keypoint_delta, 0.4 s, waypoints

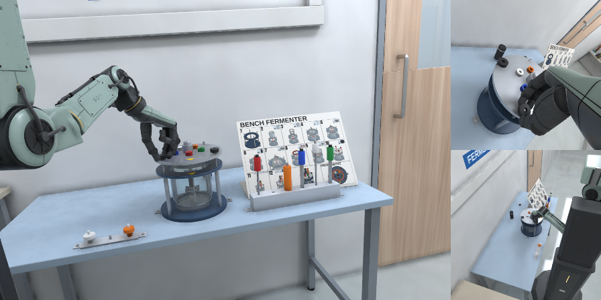R -220 220 885, 0 100 1, 74 0 67, 17, tips 12 37 147, 31 71 149, 8 75 150, -14 52 68. Base. Camera 439, -2 24 97, 100 8 0

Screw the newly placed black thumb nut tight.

R501500500510500513492500485t516531488i497489496m499482492r500500500 B500500500
